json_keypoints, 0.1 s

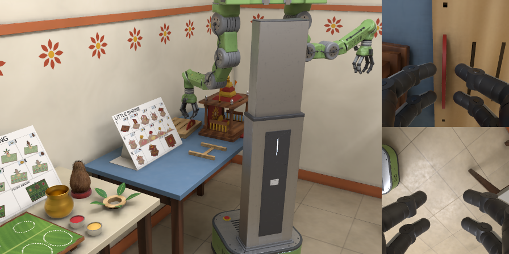R 155 -707 400, 0 0 -100, 9 -100 0, 40, tips 18 -28 147, 18 28 147, -18 27 147, -18 -27 147. L 454 278 109, 0 0 -100, 63 78 0, 20, tips 19 18 146, 18 -18 147, -18 -18 146, -18 18 146. Base. Camera -1815 911 895, 90 -26 -34, -27 -96 0
{"right": {"points": [155.3, -707.2, 519.9, 152.1, -676.8, 400.0, 157.6, -736.8, 399.8], "thumb": [18.0, -28.2, 147.1], "index": [18.4, 28.0, 146.9], "middle": [-18.4, 26.8, 146.6], "ring": [-18.4, -27.1, 146.6]}, "left": {"points": [454.2, 278.0, 229.4, 466.2, 293.0, 109.3, 441.3, 262.2, 109.5], "thumb": [18.7, 17.8, 146.2], "index": [18.4, -17.8, 146.7], "middle": [-18.4, -17.7, 146.5], "ring": [-18.4, 17.9, 146.4]}, "base": [0.0, 0.0, 0.000]}

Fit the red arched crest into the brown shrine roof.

{"right": {"points": [156.1, -707.5, 520.5, 152.8, -677.3, 400.6, 158.3, -737.0, 400.4], "thumb": [18.8, -28.3, 147.1], "index": [18.4, 27.8, 146.9], "middle": [-18.4, 26.6, 146.4], "ring": [-18.4, -27.2, 146.5]}, "left": {"points": [452.6, 275.6, 226.1, 464.5, 291.0, 106.1, 439.6, 259.7, 106.2], "index": [18.4, -18.4, 146.7], "middle": [-18.4, -17.8, 146.4], "ring": [-18.4, 18.0, 146.4]}, "base": [-0.1, 0.1, 0.000]}
